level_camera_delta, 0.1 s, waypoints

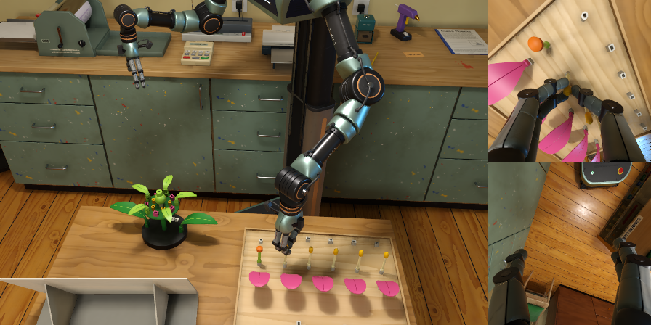R -417 867 1623, 0 100 0, 44 0 -90, 126, tips 0 -75 146, 12 74 147, -12 74 147. L 126 1017 897, 0 100 0, 66 0 75, 2, tips 0 10 146, 12 -9 147, -12 -8 146. Base. Camera 1111, 0 62 78, 100 0 0

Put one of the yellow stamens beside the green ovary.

R500500501500500500500 L500500500501499501498t500496498i500504499m500503499 B500501500
